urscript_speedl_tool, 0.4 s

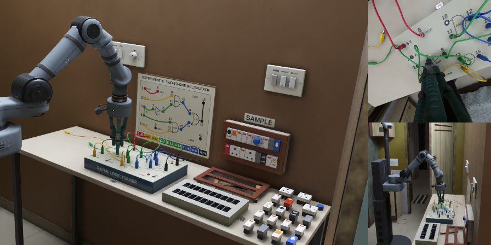R -239 582 1596, -3 99 12, 95 6 -32, 22. Base. Camera 682, 2 28 96, 100 -7 0

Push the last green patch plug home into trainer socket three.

speedl(in_tool([0.027, -0.030, -0.129, 0.08, 0.02, 0.08]), a=5)
rq_move(205)
set_base([0.000, 0.000, 0.000])
